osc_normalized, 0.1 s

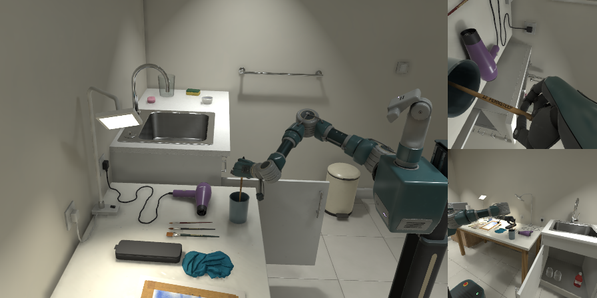R 583 -317 206, -6 -85 -52, 99 -13 10, 0, tips 17 35 106, 19 55 108, 6 44 65, -10 42 58, -22 41 52. Camera 688 1160 1016, -1 -90 -43, -100 0 4

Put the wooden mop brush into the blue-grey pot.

[0.004, 0.015, -0.081, 0.000, 0.000, 0.000, 1.00, 0.000, 0.000, 0.000, 0.000, 0.000, 0.000, 0.000, 0.000, 0.000, 0.000, 0.000, 0.000, 0.000, 0.000, 0.000]
